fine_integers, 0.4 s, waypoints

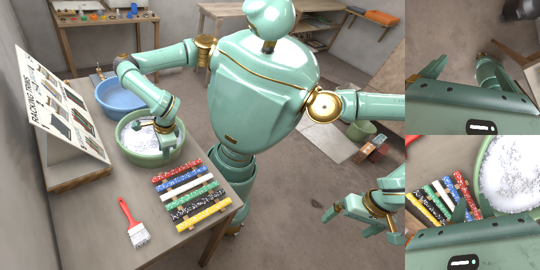R 445 -125 906, -1 0 -100, -49 -87 1, 32. L 300 470 936, 1 0 -100, 34 -94 0, 110. Base. Camera 823 216 1520, -63 -33 -70, -59 79 15
44474,-12465,90586,30350,-7919,-123,3182,29990,47032,93590,30950,5376,129,11000,0,0,0

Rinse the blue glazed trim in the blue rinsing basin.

46520,-6126,90595,30875,-5820,-62,3182,29970,47013,93635,30933,5374,130,11000,12,34,-7
